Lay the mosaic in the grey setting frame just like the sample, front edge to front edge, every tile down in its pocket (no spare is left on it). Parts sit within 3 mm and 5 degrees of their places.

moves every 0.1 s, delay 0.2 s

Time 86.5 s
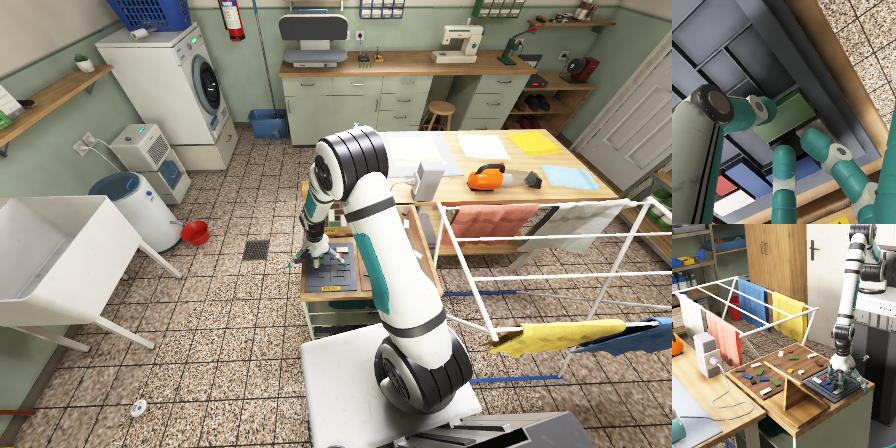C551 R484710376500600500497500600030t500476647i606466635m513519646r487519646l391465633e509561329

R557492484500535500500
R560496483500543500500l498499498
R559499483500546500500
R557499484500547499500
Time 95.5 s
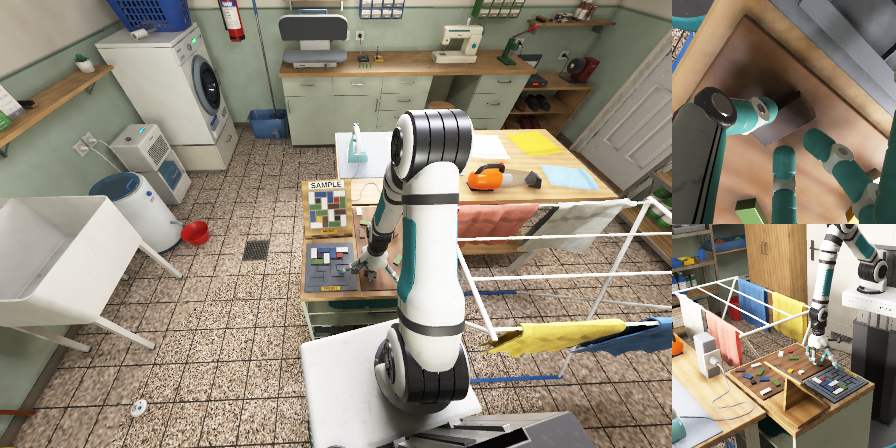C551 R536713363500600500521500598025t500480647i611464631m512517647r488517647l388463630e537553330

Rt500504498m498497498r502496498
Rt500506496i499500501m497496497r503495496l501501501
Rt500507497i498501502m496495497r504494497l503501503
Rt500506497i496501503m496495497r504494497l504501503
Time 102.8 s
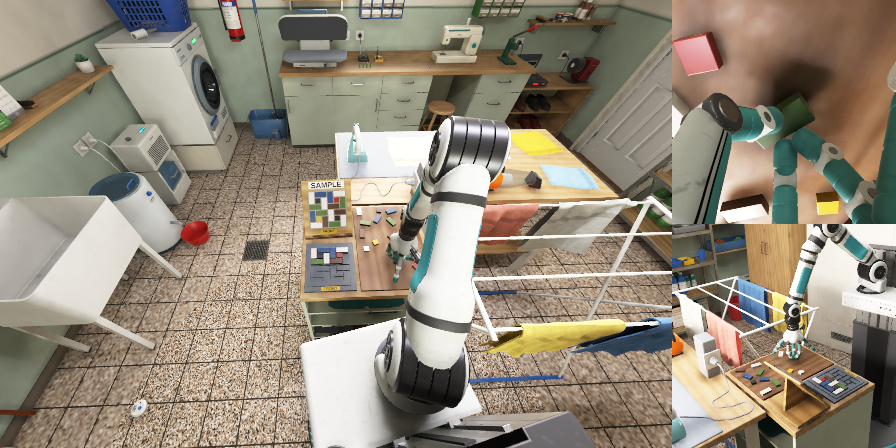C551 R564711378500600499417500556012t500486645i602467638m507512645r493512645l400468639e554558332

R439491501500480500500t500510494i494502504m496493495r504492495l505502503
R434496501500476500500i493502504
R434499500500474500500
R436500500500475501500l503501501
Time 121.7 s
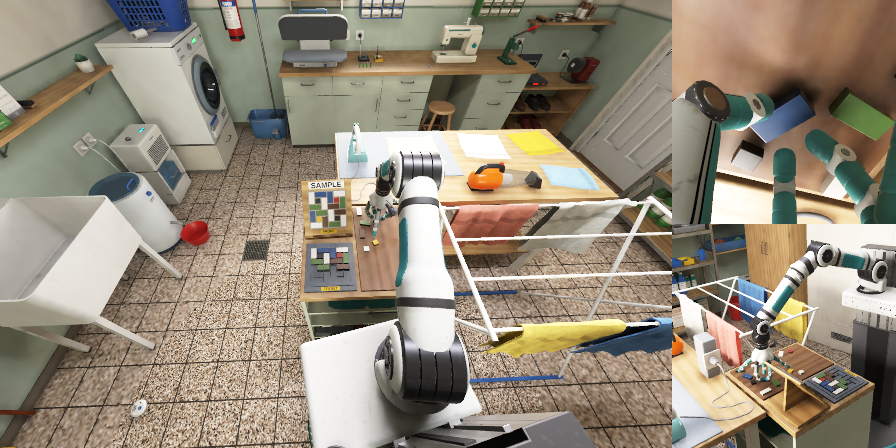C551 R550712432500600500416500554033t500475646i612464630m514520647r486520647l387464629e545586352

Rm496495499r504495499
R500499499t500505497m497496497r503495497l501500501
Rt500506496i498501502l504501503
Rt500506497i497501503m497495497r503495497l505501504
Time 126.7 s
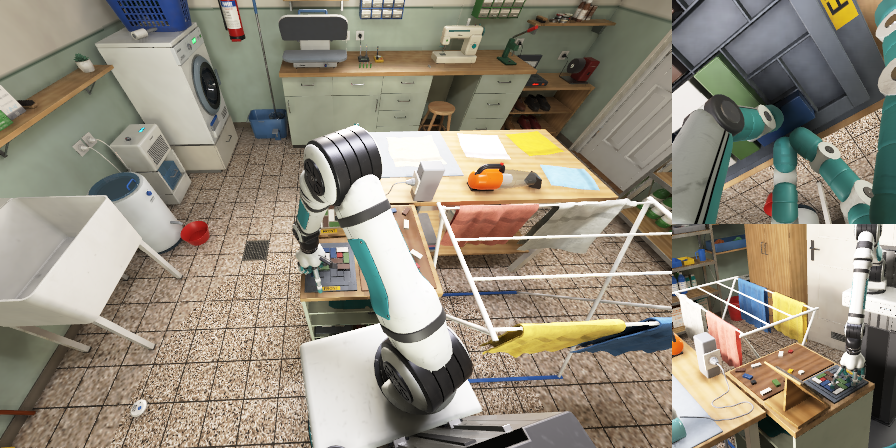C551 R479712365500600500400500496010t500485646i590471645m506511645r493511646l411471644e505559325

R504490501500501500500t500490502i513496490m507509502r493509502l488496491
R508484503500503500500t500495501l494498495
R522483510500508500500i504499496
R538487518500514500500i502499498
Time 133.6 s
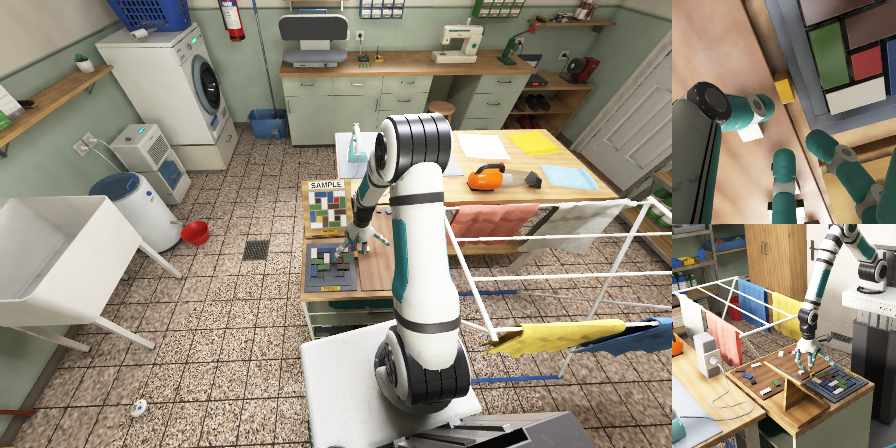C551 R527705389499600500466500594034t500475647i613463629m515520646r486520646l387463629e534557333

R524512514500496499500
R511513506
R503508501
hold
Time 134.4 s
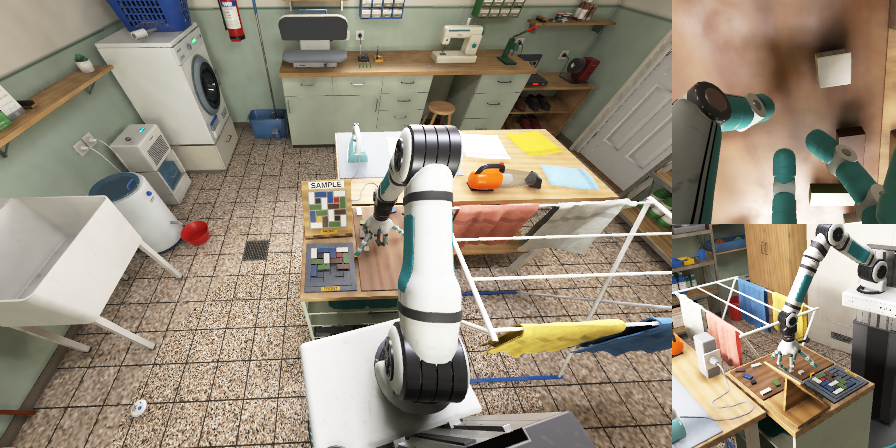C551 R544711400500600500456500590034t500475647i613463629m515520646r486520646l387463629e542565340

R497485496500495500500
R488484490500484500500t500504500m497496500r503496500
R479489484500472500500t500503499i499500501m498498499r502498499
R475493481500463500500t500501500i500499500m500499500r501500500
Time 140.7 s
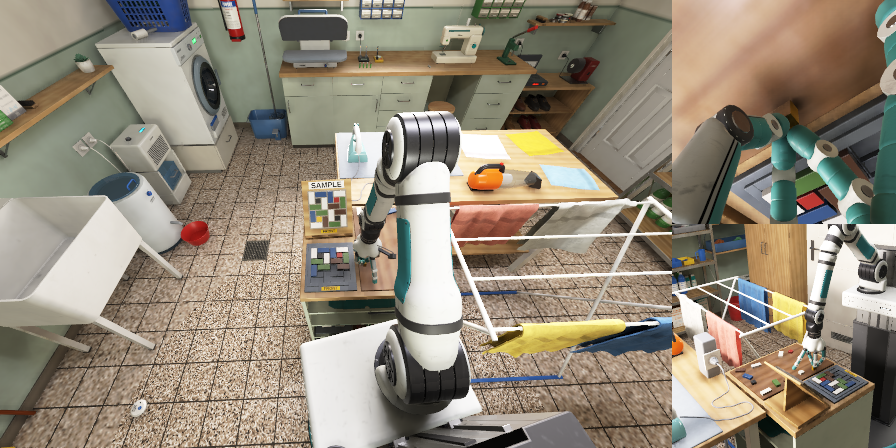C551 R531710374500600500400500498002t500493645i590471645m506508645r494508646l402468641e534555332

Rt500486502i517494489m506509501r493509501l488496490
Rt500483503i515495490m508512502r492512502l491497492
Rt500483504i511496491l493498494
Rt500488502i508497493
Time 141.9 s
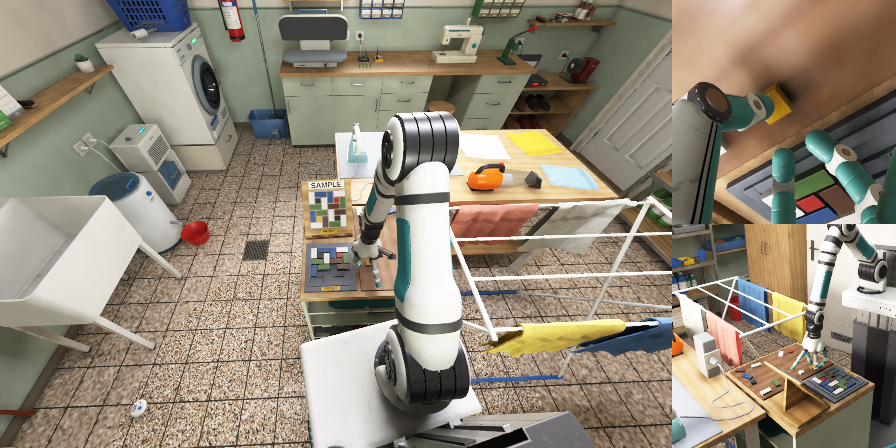C551 R531711374501600500400501498034t500475647i613463629m515520647r485520647l395466636e534555332

R501501499l496499497
R502502499l496499496
R504502499
R506501499
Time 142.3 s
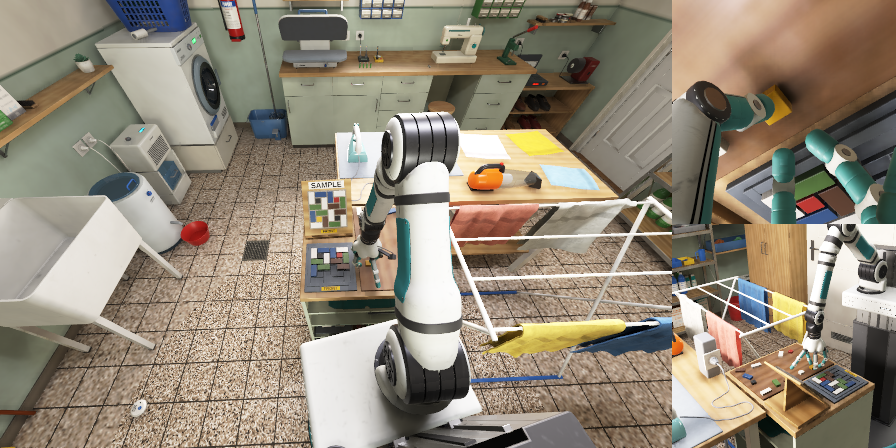C551 R531711374501600500400501498034t500475646i613463629m515520647r485520647l390464632e534556332

R507500499
R507499500
R507499500
R507499499
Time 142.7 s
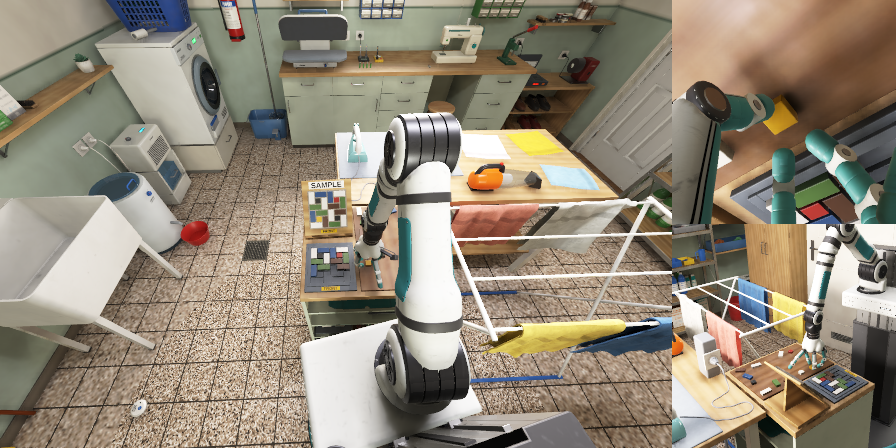C551 R533712374500600500400500498034t500475646i613463629m515520647r485520647l388464629e535556333

R506499499
R506499499
R505499499
R503498499
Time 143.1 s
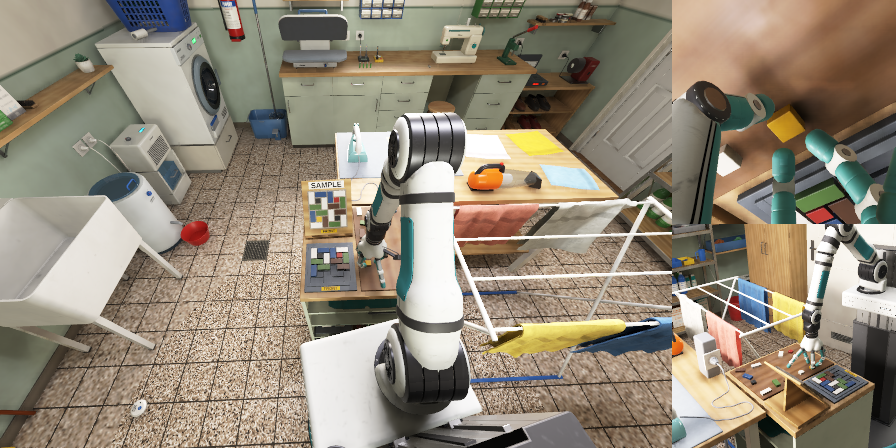C551 R535712374500600500400500498034t500475646i613463629m515520647r485520647l388464629e537556333

R499497500
R495497499
R495497499
hold
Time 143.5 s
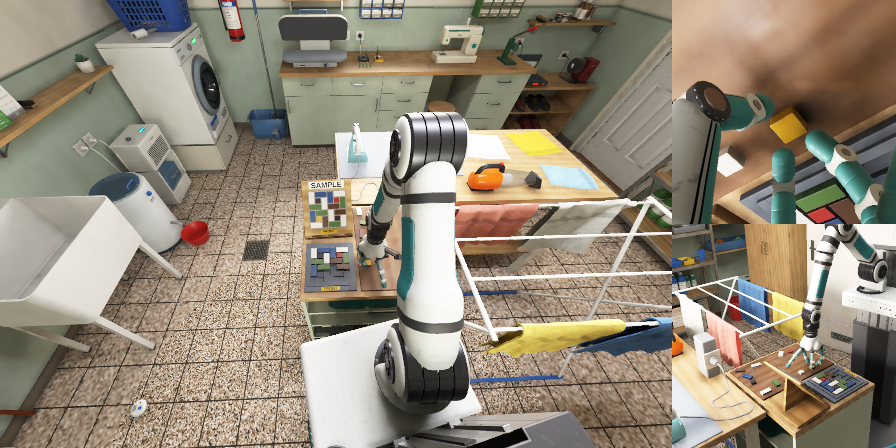C551 R536711374500600500400500498034t500475646i613463629m515520647r485520647l388464629e537556332

hold
hold
R499504500t500503500m498497500r502497500
R498507499t500506500m496494500r504494500
R498505499t500509500m494491500r506492500
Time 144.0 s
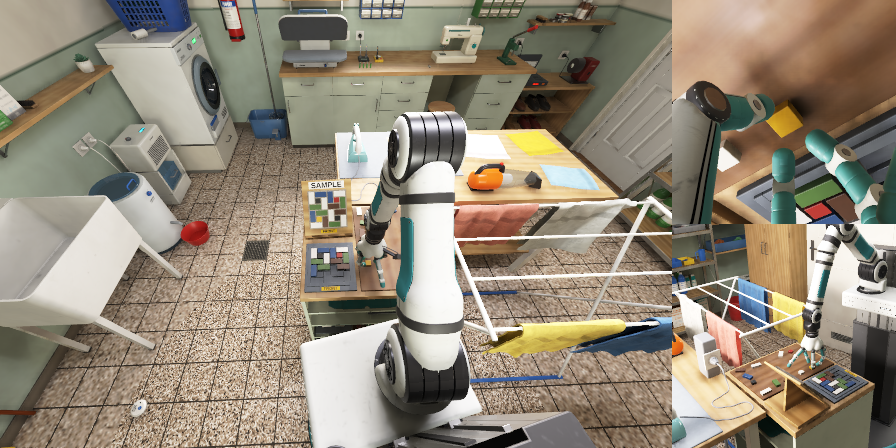C551 R535711374501600500400501498034t500475646i613463629m515520647r485520647l388464629e537555332

Rt500505500m496495499r504496499
Rt500505500m496495499r504495499
Rt500503498i499500501m498497498r502497498
Rt500505497i496501504m498496498r502496498l503501503
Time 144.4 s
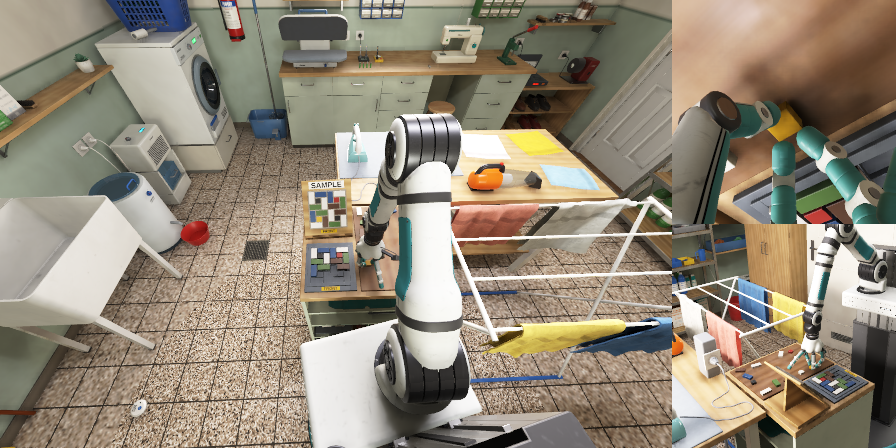C551 R534713374501600500400501498019t500482647i613463629m510514647r490514647l388464629e536557333

Rt500506497i495502505m496495497r503495498l505501504
Rt500505498i494502505m496495497r503495498l506502505
Rt500505498i497501503m496494497r504495497l506502505
R501499499t500506497i497501502l505502504
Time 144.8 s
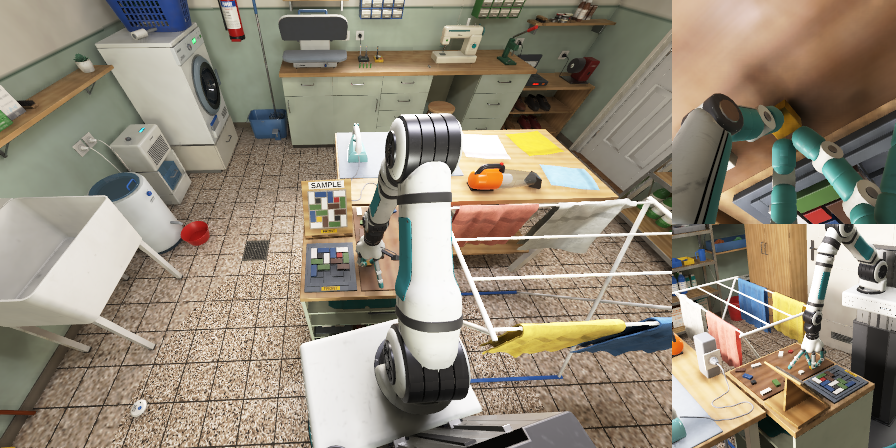C551 R534713374501600500400501498012t500486645i610464632m508512646r492512646l390464631e536557333

R501496499t500507496i496501503m497493496r504494496l506502504
R500489499t500508496i495502504m496493496r505493496l506502504
R496482498i494502504l506502504
R478481494i494502504r505494496l506502504
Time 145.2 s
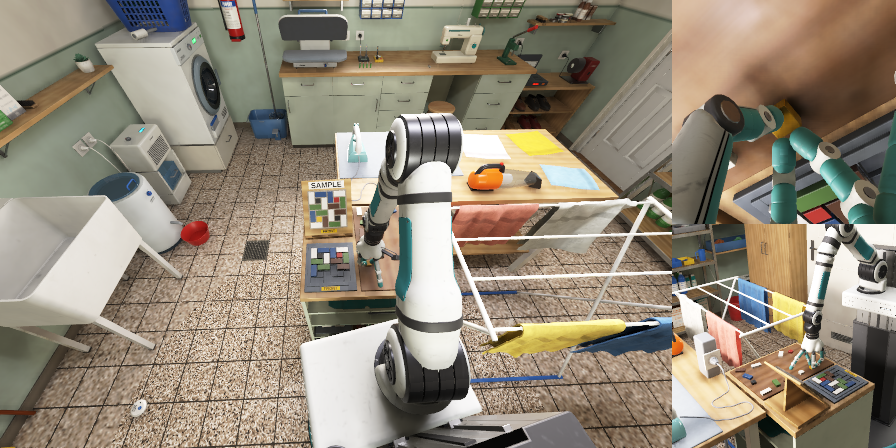C551 R534712374501600500400501498011t500485646i605466636m507511646r492511646l397467637e536556333

R458485489i494502504l507502504
R445491486i494502504l507502504
R440496485500499501500t500510494m496493495r505493495l506502503
R439499485t500511493m496492494r506492494
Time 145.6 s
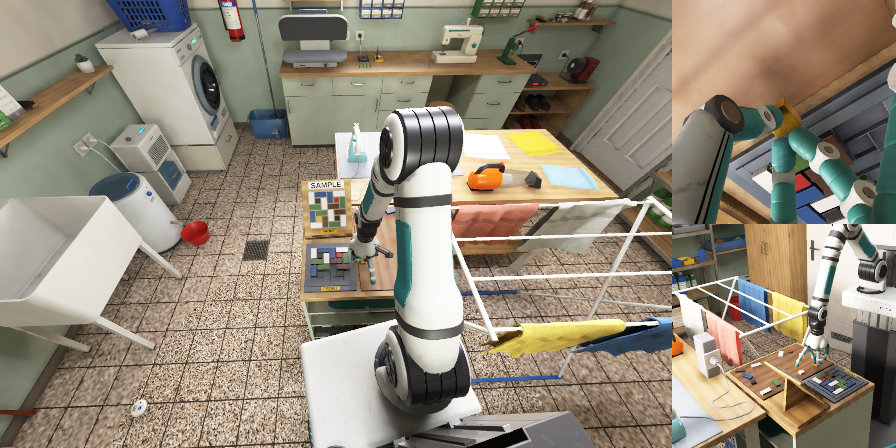C551 R524705371501600500400501498011t500485646i598468641m506511646r492511646l404469642e531551327

R442500485500499501500t500513492m495491494r507491493l503501501
R450502487
R460504490499499501500
R475507494
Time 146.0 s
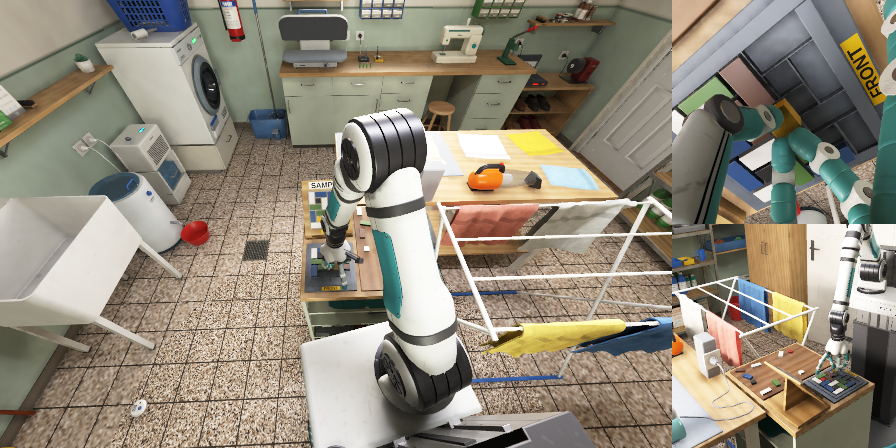C551 R498705365501600500400501497011t500485646i594470643m506511645r492510646l410471644e517551322

R489509496t500511494i499500500m496492496r506493495
R497506498t500509495m497493497r505494496
Ri499500500m497494496
Ri498501501
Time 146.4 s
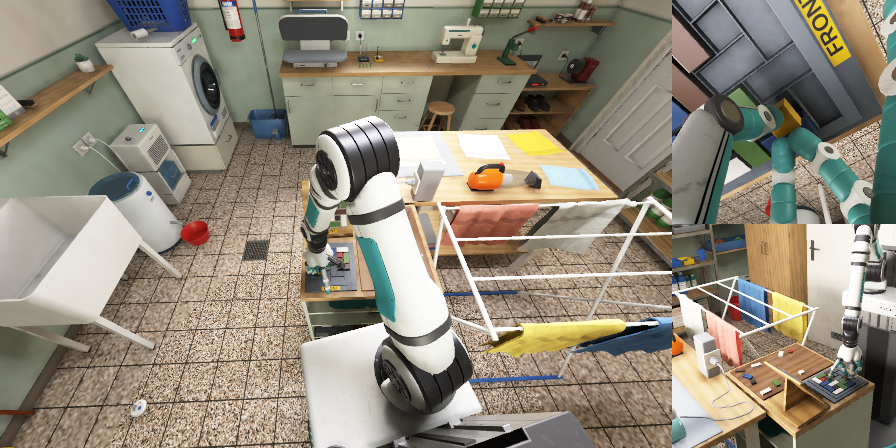C551 R486708362501600500400501496011t500485646i593470644m506511645r492510646l411471645e510554323

Ri497501501
R501499500
R501502500500501500500
R501505500
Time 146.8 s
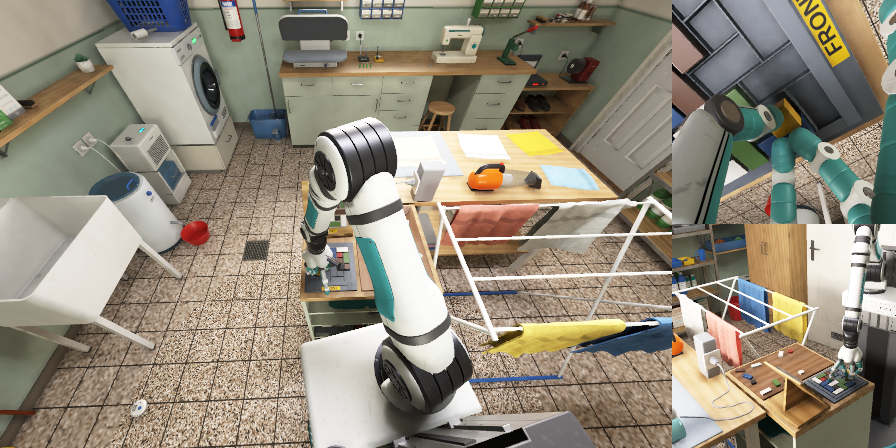C551 R486708362500600500400500496011t500485646i591470644m506511645r492511646l411471645e509554323

R501507500500501500500
R501508500
hold
hold
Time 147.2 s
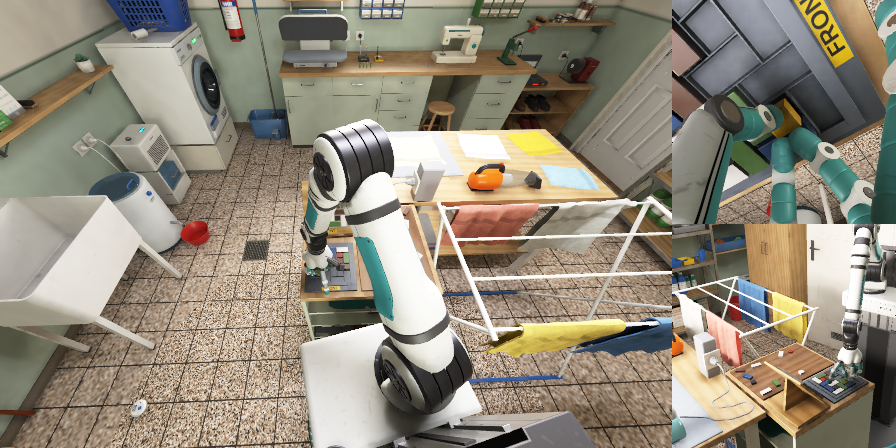C551 R486710362500600499400500497011t500485646i589471645m506511645r492511646l411471645e508556324

Rm497494497
hold
R501500499t500508495
Rt500504497i506498497m500498498r502498498l494498497
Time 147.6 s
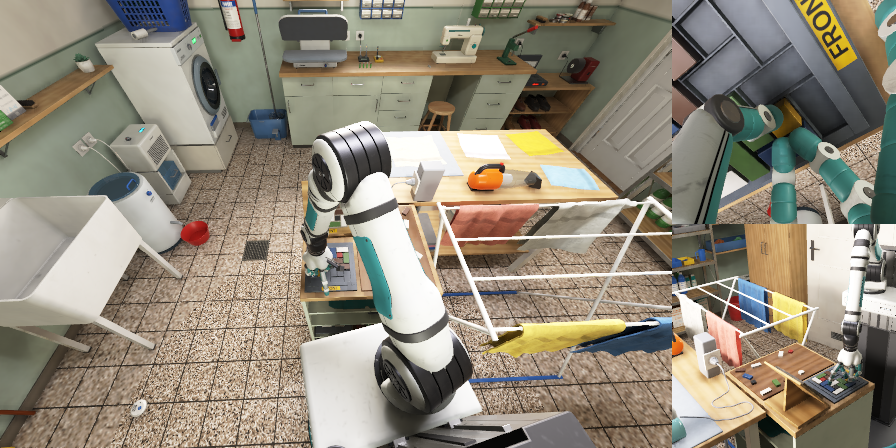C551 R486712362500600499400500498011t500485646i589471645m506511645r492510646l411471645e508557325

Rt500496499i516495491m505504500r497505500l485495491
Rt500491501i515495491m508509501r494509501l481494488
R502497500t500490502i514495490m508510502r493510502l483495489
R504490500501501500500i510497492r493509502l489497492
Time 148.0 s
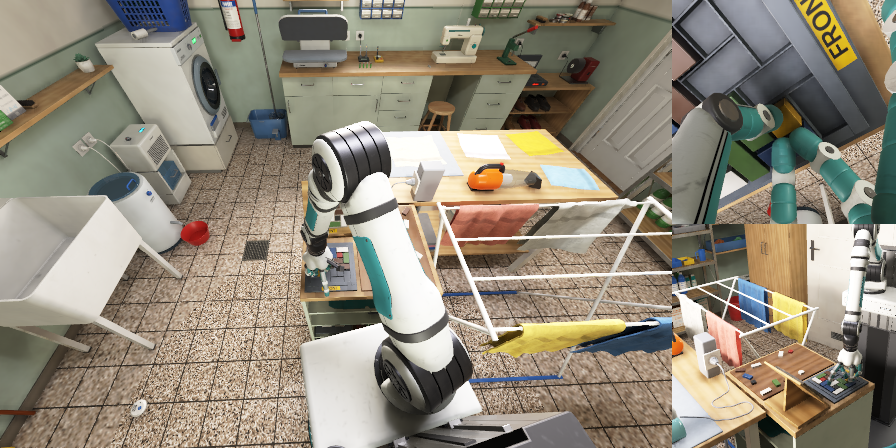C551 R486712362500600499400500498012t500485645i596469642m507511645r492511645l405469642e508557325

R509484501501504500500t500498500i507498493r497505501l495498495
R526483505500512500500m501501500r499501500
R545487509500521500500i502499498
R557492512500529500500i502499498
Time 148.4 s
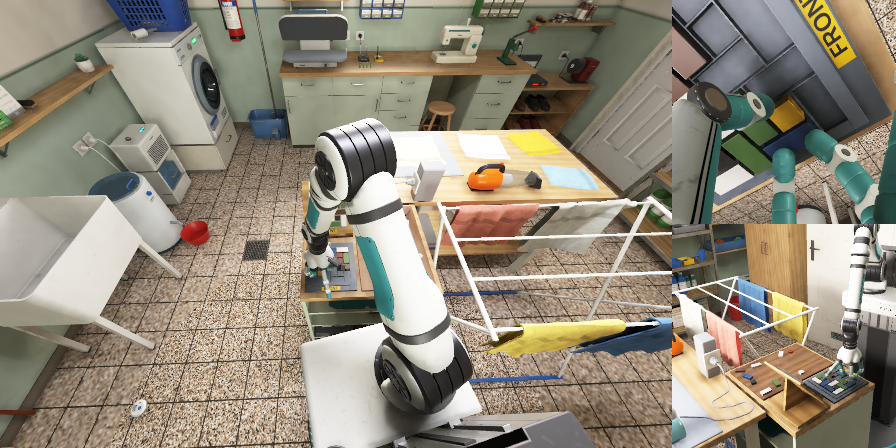C551 R488708363500600500400500500035t500475647i611464631m515520647r485521647l387464630e510554323

R561496513500536500500i504499496r501499500l498499498
R562498513500542500500i502499498
R562499513500545500500i503499497
R560499513500546499500l496499496
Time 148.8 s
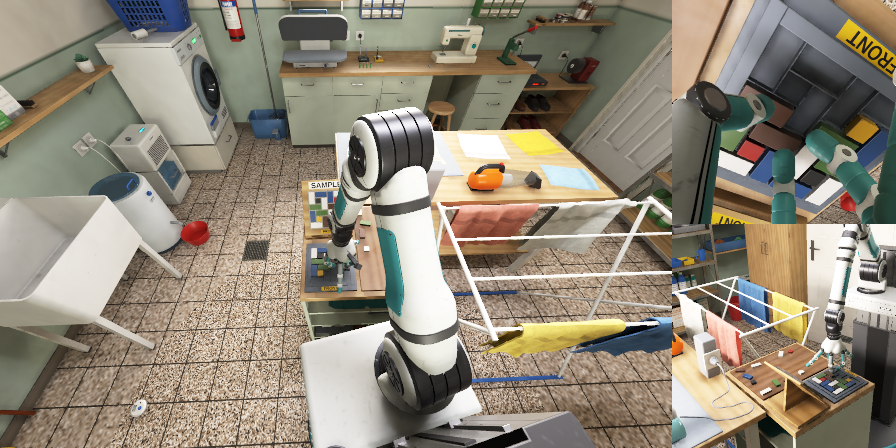C551 R509705368500600500409500541034t500475646i611464631m515521647r485521647l391465633e523551325

R559500513500546499500i502500498
R558500513500546499500
R559499512500546499500l498499498
R560499513500546499500i503499497
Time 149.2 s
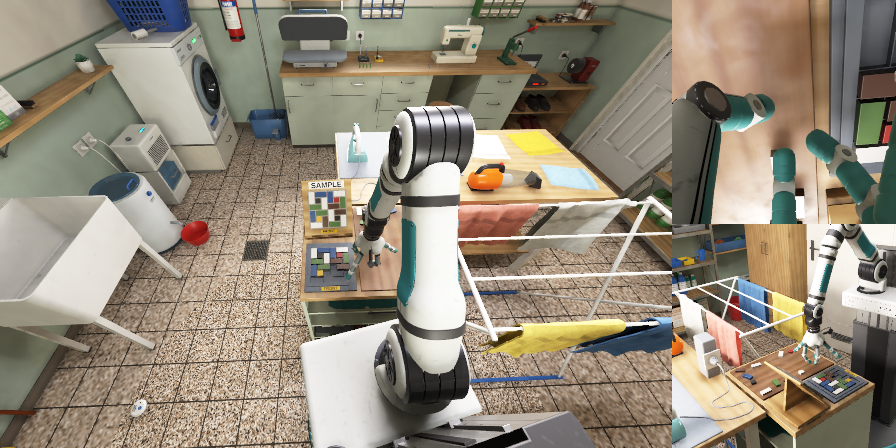C551 R535705374499600500456500590034t500475646i612464630m515521647r486520647l391464633e538551327

R561500513500544499500
R561501513500540499500i503499497l496499496
R558502512500535499500i502499498
R550505511501527499500
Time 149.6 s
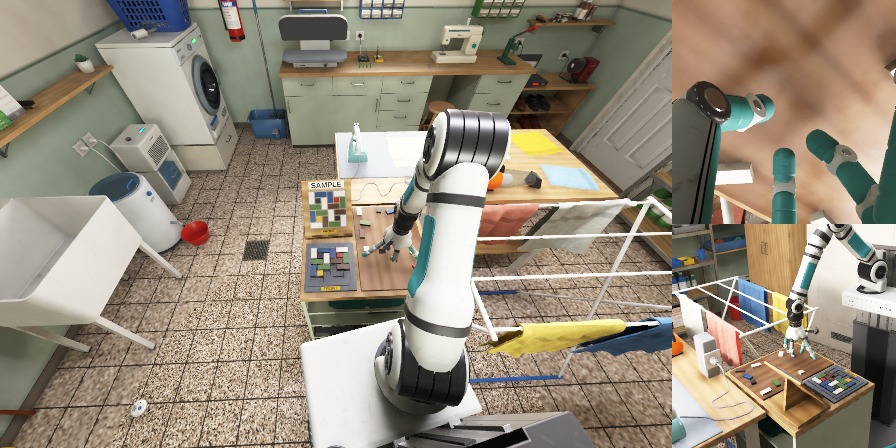C551 R561705380499600500523500597034t500475646i612464630m515521647r486520647l392464633e552554329

R539508508501518499500i501499499
R523511505500510500500
R509512502500504500500
R502508500
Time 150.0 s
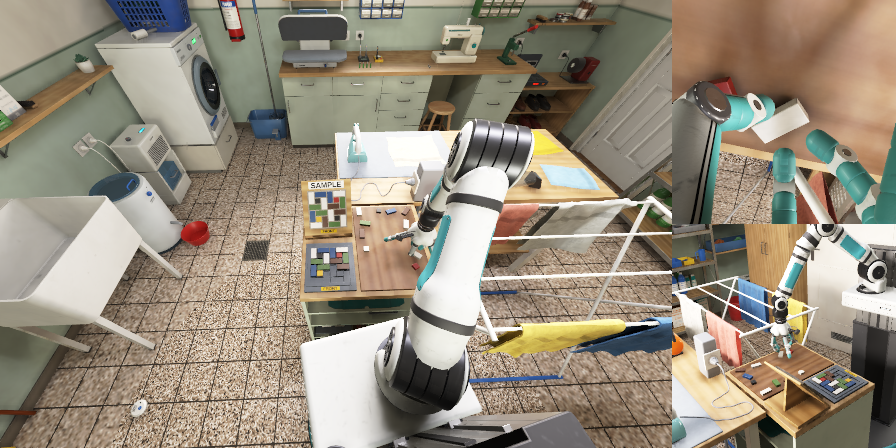C551 R583707384500600500561500579034t500475646i613463629m515521647r486520647l392465633e563560332

hold
hold
hold
R500499499
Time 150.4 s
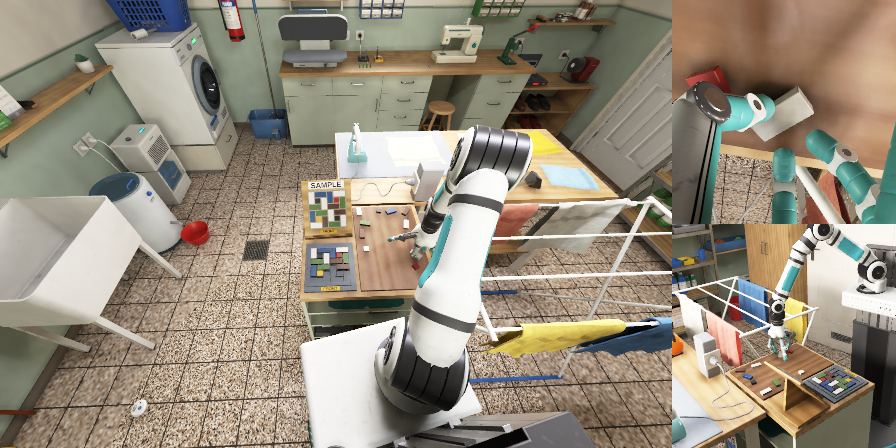C551 R585711385499600500564501577034t500475646i613463629m515521647r486520647l392465633e565563334

hold
R499499498
hold
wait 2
R500503499500501500500t500503500m498497500r502497500l495499496
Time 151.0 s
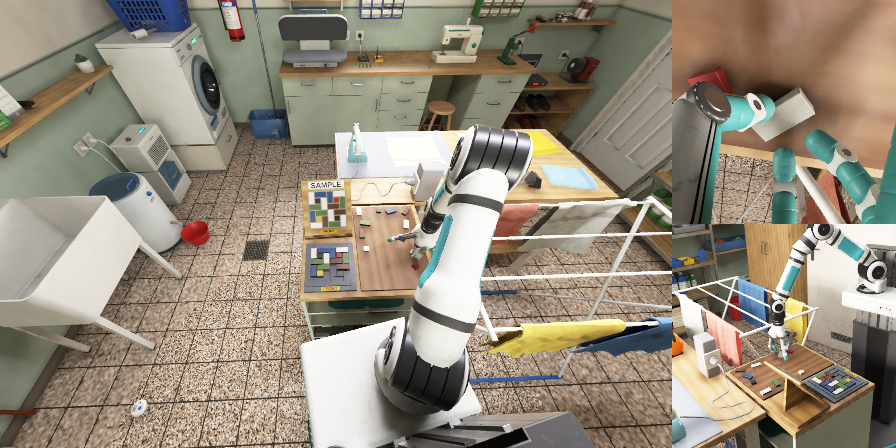C551 R585711385500600500564500577034t500475646i613463629m515521647r486520647l392465633e565562333

R500507499t500506500m496494500r504494500
R500505499500501500500t500509500m494492500r506491500
Rt500505500m497496500r504495499
Rt500505500m497495500r504495499
Rt500502498m498498498r502497498
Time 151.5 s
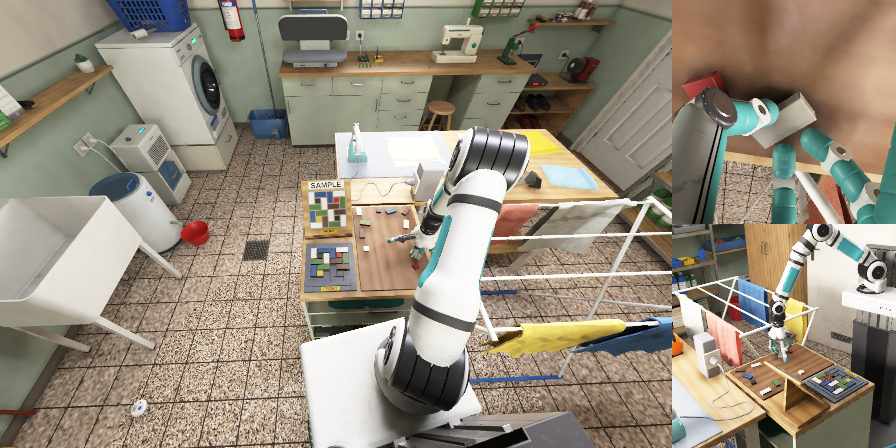C551 R585713385500600500565500576022t500481647i613463629m512516647r489515647l389464631e565564334

Rt500505497i498501502m497496497r503495497l501500500
Rt500506497i496501504m496495497r504494497l502500502
Rt500506498i495502505m497495498l503501503
R500499499i495502504r504494497l502501502
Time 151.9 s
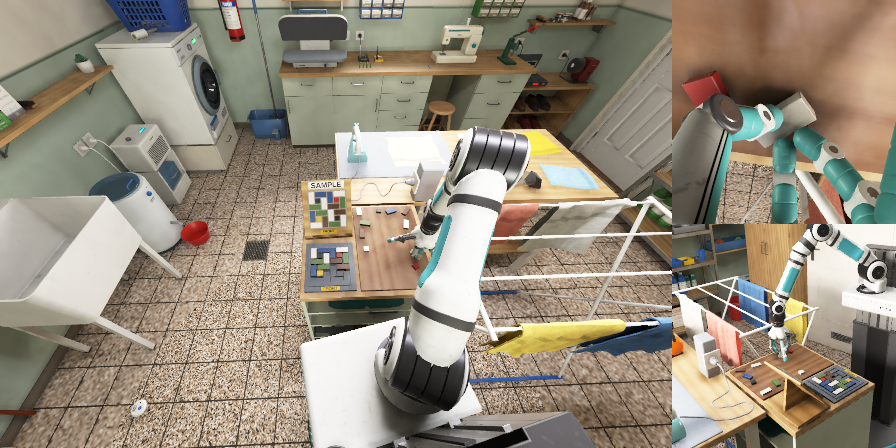C551 R585713385500600500565500576013t500485645i613463629m508512645r492511646l389464631e565564334

R500498499t500507496i496502504m497494497r504493496l503501503
R500496499t500508495i496501503m496494496l503501503
R499489499t500509495i494502504m496493496r504492495l503501502
R496482498500501500500t500510495r505492495l503501502
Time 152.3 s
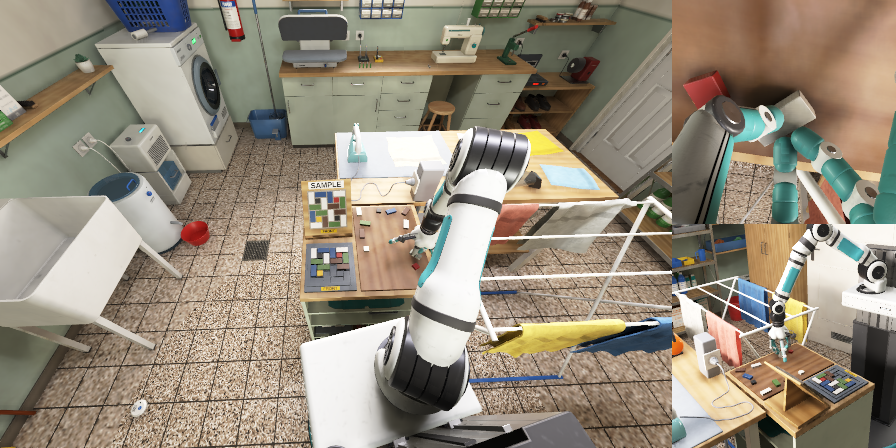C551 R585713385500600500565501576011t500486646i607466635m508511646r493511646l393465635e565564334

R479482495500504500500t500511494i494502504m495492495r505491494l502500501
R461485490500508500500t500512493i493502504r506491494l500499500
R447490487500512499500i493502504m495491494r506490493l499499499
R441495486500515500500t500513492i494502503
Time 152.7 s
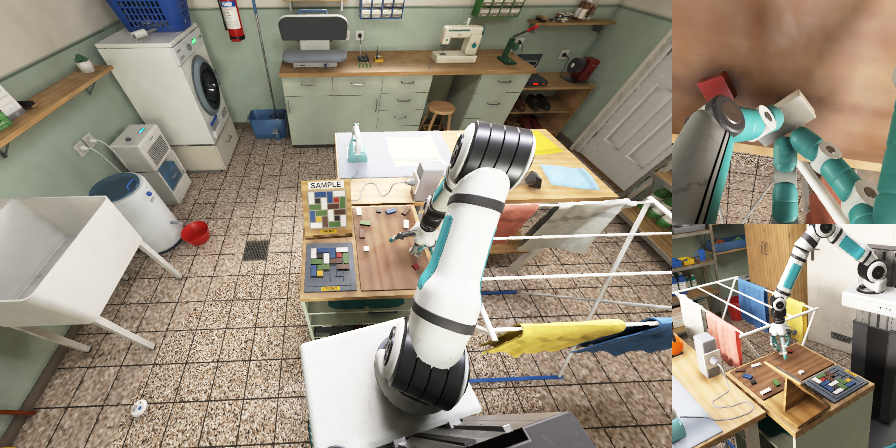C551 R581707384499600500567501574011t500485646i600467639m507511646r493511646l400468640e562559331

R440498486500518500500i494502503
R440499486500519500500l502501501
R440499485500520501500l504502502
R440499485500521501500
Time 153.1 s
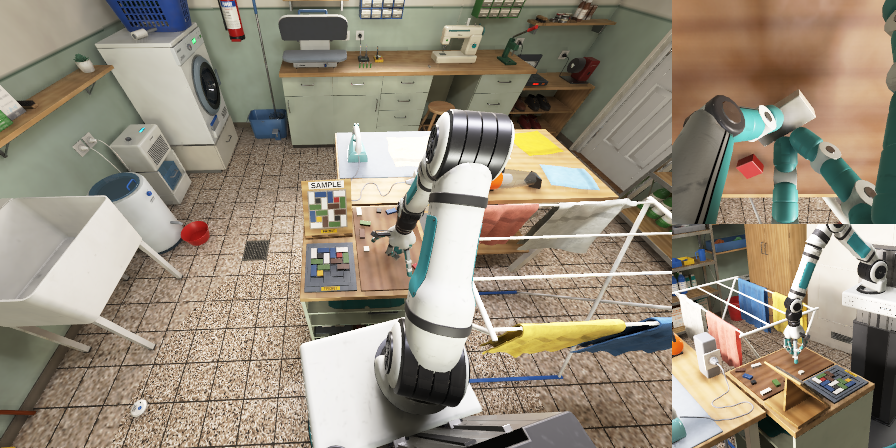C551 R557704379501600500582500558010t500485646i592470643m507511645r494511646l400467639e549553329

R440500486500520501500l505502503
R440500486501519501500l506502503
R442500486500518501500
R445500487500516501500
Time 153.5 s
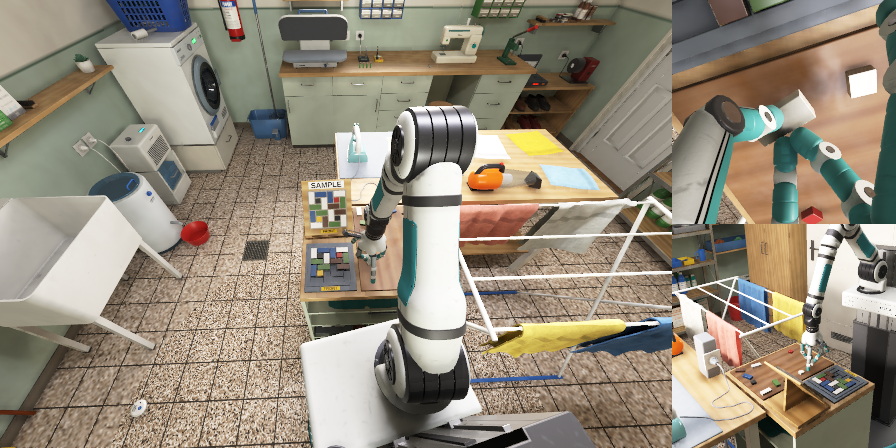C551 R531704373501600500595499531010t500485646i590471645m507511645r494511646l404469642e535551327

R453501489500512501500l503501501
R463503491500508501500
R477507495500505501500
R489509497
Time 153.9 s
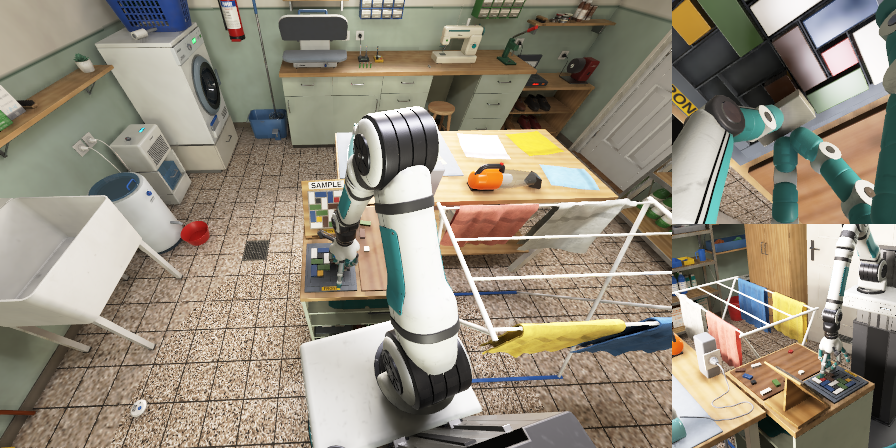C551 R508705367501600500600499508010t500485646i590471645m507511645r494511646l410471644e522551324

R497506499
hold
hold
hold
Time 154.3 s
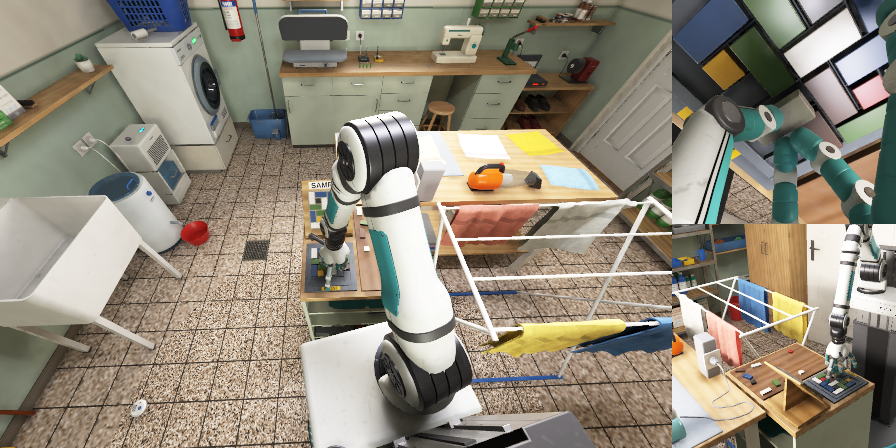C551 R501708366501600500600499504010t500485646i590471645m507511645r494511646l411471645e517553325

hold
hold
R502499500
hold
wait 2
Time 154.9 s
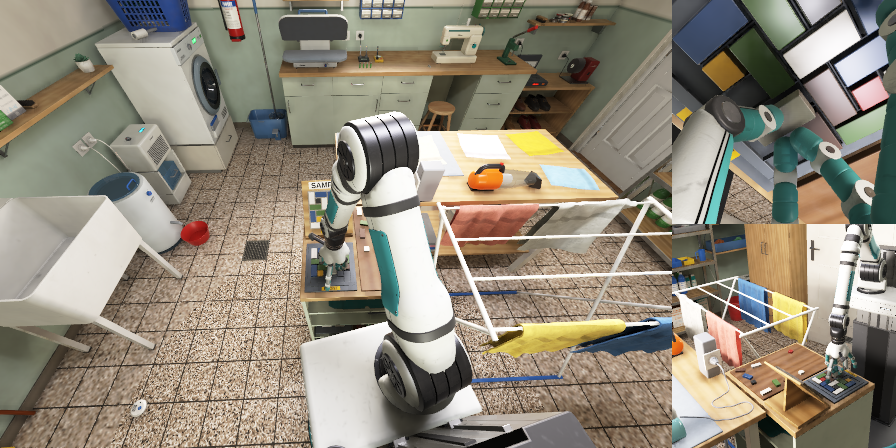C551 R501708366500600500600500504010t500485646i590471645m507511645r494511646l411471645e517553325

R501502499
R502506499
R502508499
R501508499
hold
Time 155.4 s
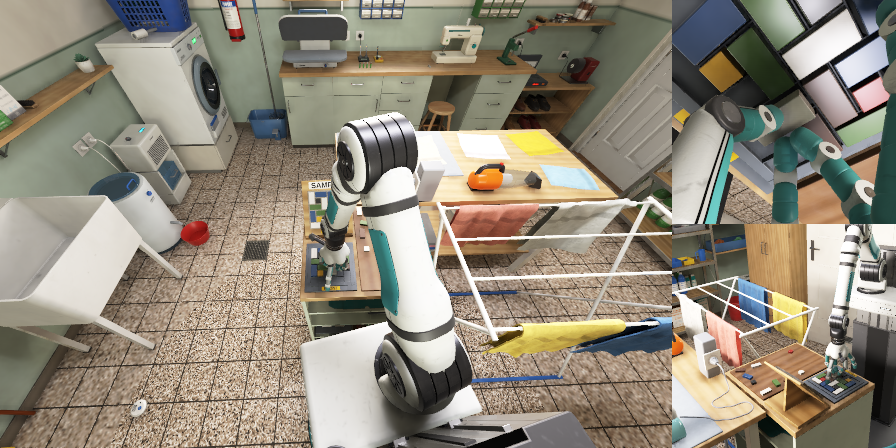C551 R501710366500600500600500504010t500485646i590471645m507511645r494511646l411471645e517554327

R501501499
hold
hold
Rt500513493l499500500
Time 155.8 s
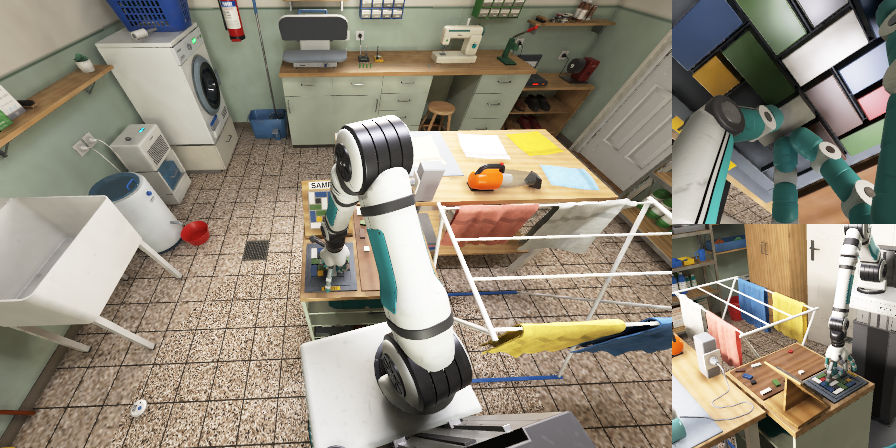C551 R501712366500600500600500504010t500485646i590471645m507511645r494511646l411471645e516556328

R501500499t500507495i505498497m498496497r502495496l493498497
Rt500498499i515495491m504503500r496503500l487496492
R501497499t500491500i517495489m507509501r492509501l483494489
R503490500t500489501i513496491m508510502r492510502
R509484502t500492501i510497493l490497493
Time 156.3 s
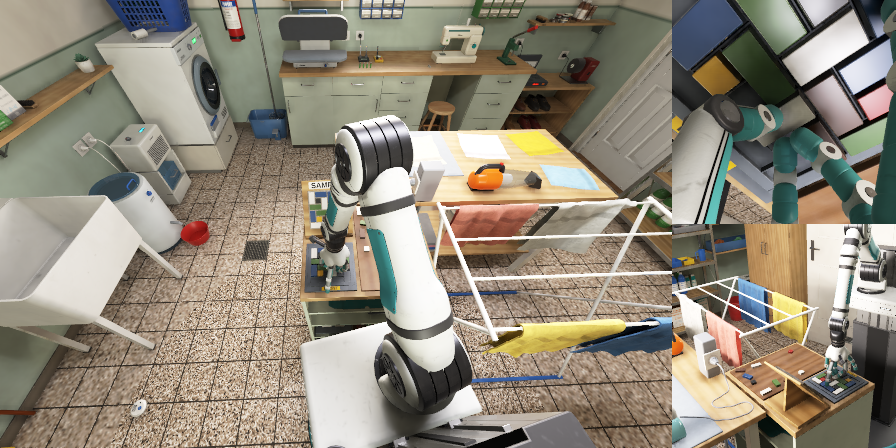C551 R501712366500600500600500504011t500485645i595469642m507511645r493511645l405469642e516556328

R524483509500501500500m502503501l493498494
R540486517500503500500i505498496r499501500
R550492525500504500500l497499497
R552496531500504500500
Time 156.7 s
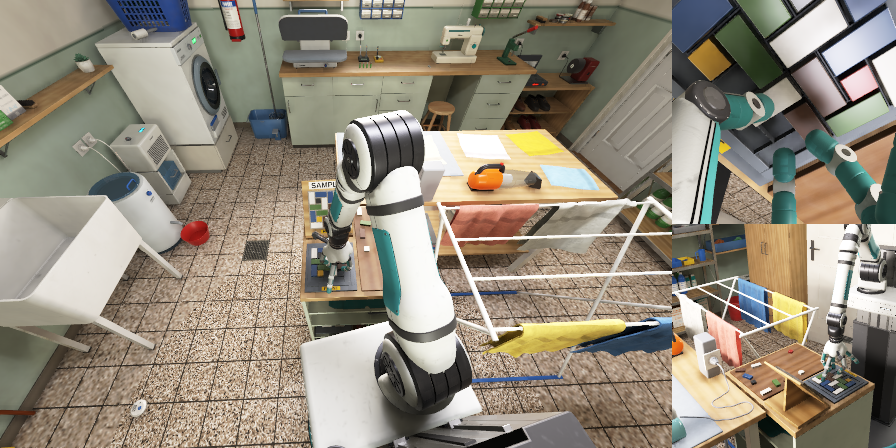C551 R506707368500600500600500503034t500475646i611464631m515520647r485520647l390464632e521552326

R550498536500504500500
R546499541500504500500
R541500546500505499500
R536499550501505499500
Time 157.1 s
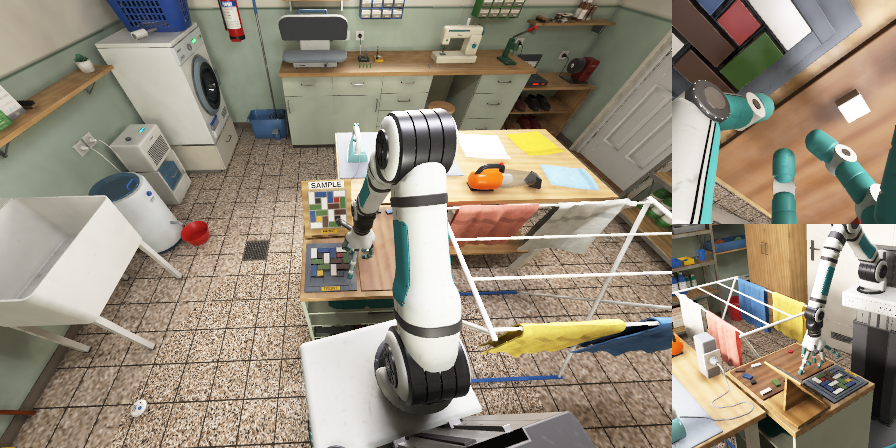C551 R527705381499600500600501497034t500475646i613463629m514520647r485520647l387464629e533554330

R531499553501505499500
R527499555501505500500
R523499557501505500500
R520499558500505500500
